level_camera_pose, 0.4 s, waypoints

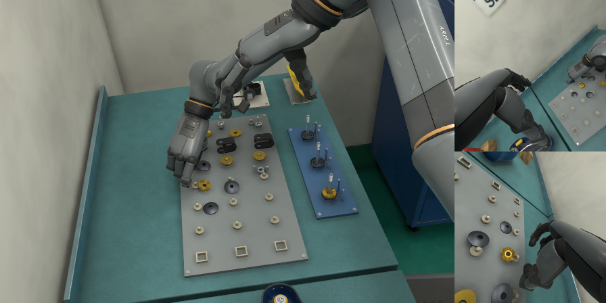R -147 714 735, -22 98 1, -35 -7 -94, 22, tips 17 20 107, 26 73 109, 6 44 75, -13 40 67. L 26 385 550, 0 100 0, 100 0 -1, 96, tips 17 13 122, 29 -106 123, 6 -107 125, -18 -107 121. Camera 753, -6 66 75, 100 8 0
R463679434478598501465493406022t500500500i500500500m500500500r500500500 L507596388500600500600500499096t500500500i500500500m500500500r500500500

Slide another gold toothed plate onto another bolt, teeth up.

R470685432478598501466493406022
